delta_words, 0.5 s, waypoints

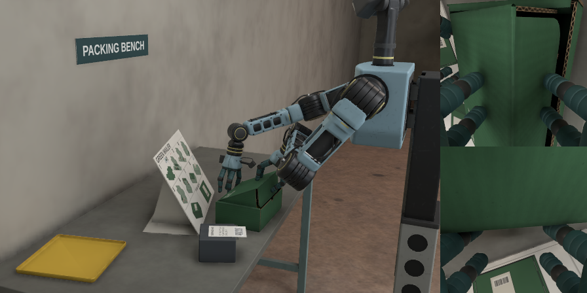R 41 641 1776, -15 98 -12, -39 -17 -91, 52, tips 19 -34 131, 19 34 131, -19 33 131, -19 -33 131. L 181 585 1701, -46 87 20, 79 50 -36, 52, tips 18 34 131, 19 -34 131, -19 -34 131, -19 34 131. Base. Camera 1493, 0 26 97, 100 -2 0

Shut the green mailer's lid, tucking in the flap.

R right 0 open 1t500500500i500500500m500500500r500500500 L right 10 down 16 near 5 tipnear 7 tipright 16 close 1t501499501i500500501m500500500r500499500
